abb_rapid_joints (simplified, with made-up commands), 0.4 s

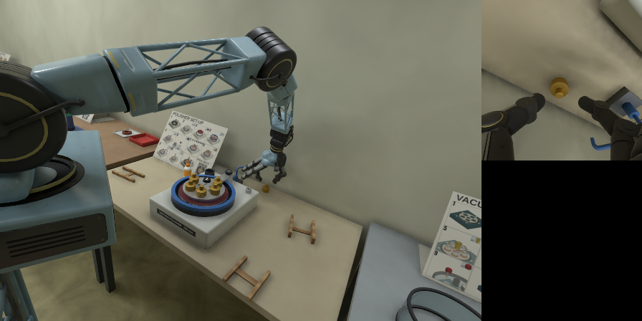R joints -4 72 29 66 -28 39 -115, 876 326 82, 9 20 -98, -85 53 3, 51, tips 0 -38 175, 30 124 157, 0 37 177, -30 125 157. Torso joints 647. Base. Camera 162 -456 630, 52 75 -41, 85 -51 13
MoveAbsJ [-4.1,72.2,28.5,66.5,-27.9,38.9,-115.1], v10, fine, tool0;
g_MoveTo 51.3;
Set_thumb [0.0,-38.1,175.5];
Set_index [30.3,124.2,157.0];
Set_middle [0.0,36.5,177.5];
Set_ring [-30.3,124.6,157.2];
Set_torso [647.0];
Set_base [0.0,0.0,0.0];

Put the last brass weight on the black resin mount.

MoveAbsJ [-5.1,74.9,28.3,63.5,-28.1,38.9,-115.5], v40, fine, tool0;
g_MoveTo 51.5;
Set_thumb [0.0,-38.4,175.5];
Set_index [30.3,124.3,156.9];
Set_middle [0.0,36.7,177.5];
Set_ring [-30.3,124.3,157.4];
